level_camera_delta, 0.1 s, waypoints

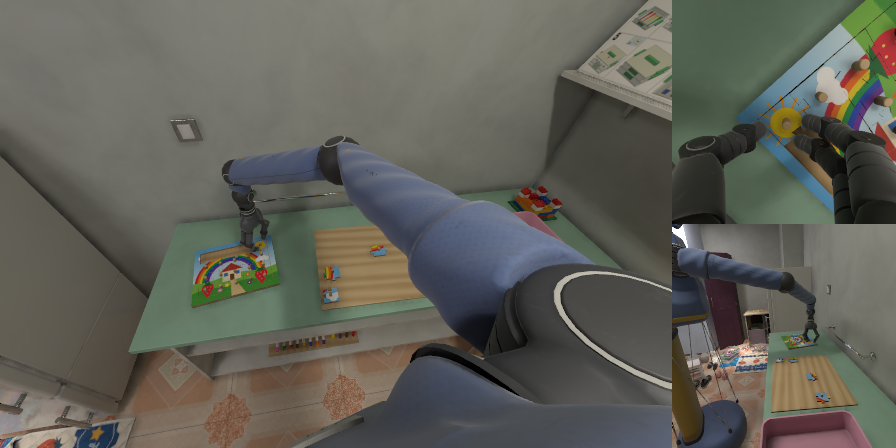R -341 866 748, 0 100 1, -44 1 -90, 40, tips 0 -34 176, 15 32 177, -15 25 177. Base. Head -31 45. Camera 900, 0 71 70, 100 0 0

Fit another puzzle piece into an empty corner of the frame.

R502487501500501500497t500504501i500497501m500500500 B500500500 E503500
